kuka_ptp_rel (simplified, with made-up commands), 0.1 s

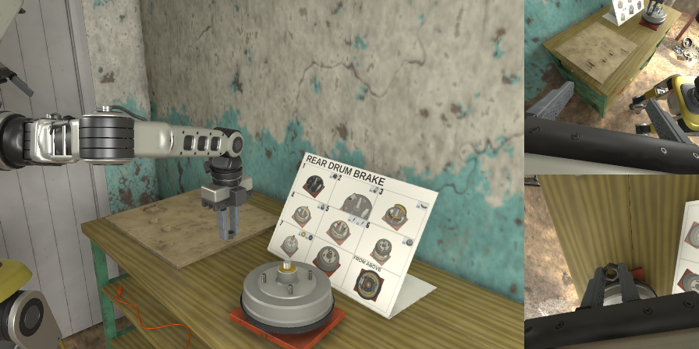R joints 71 133 -87 110 -81 75 -80, 121 -584 148, 0 1 -100, 83 -56 0, 21. L joints 79 48 -44 99 123 -90 138, 411 123 389, -7 -77 -64, -98 16 -9, 110. Torso joints 452. Base. Camera -826 -841 631, 93 17 -34, 18 -98 -2

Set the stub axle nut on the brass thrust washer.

R: PTP_REL {A1 0.38, A2 -0.09, A3 -0.14, A4 -3.66, A5 0.25, A6 1.11, A7 -6.95}
R: GRIP(0.0)
